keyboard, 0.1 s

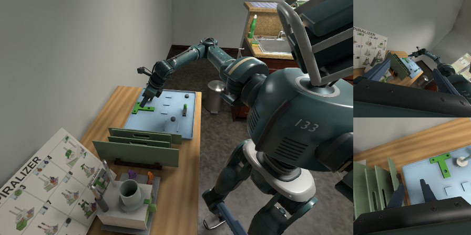R -150 523 698, -50 86 10, 19 0 98, 42. L 23 291 74, -40 10 91, 82 -42 40, 110. Base. Camera 715, 1 66 75, 100 -1 0

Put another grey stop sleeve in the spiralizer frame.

R> f6 w28 e1
